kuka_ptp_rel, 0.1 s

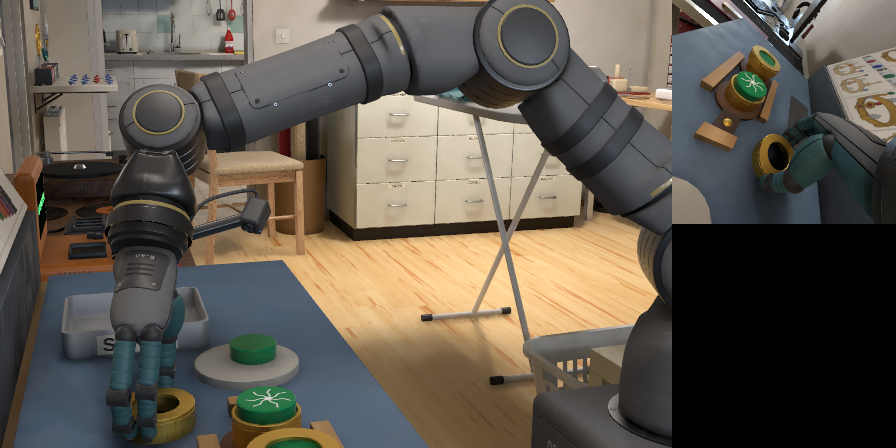R joints 25 38 28 74 20 62 -83, 562 18 35, 0 0 -100, 33 94 0, 49, tips 12 8 104, 18 71 105, 3 69 105. Torso joints 397. Camera 585 606 306, -26 -94 -23, -96 26 1

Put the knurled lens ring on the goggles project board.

GRIP(50.3)
SET_thumb({thumb_x -0.7, thumb_y -12.8, thumb_z 1.0})
SET_index({index_x 0.5, index_y 8.6, index_z 0.5})
SET_middle({middle_x 0.0, middle_y 4.7, middle_z 0.5})
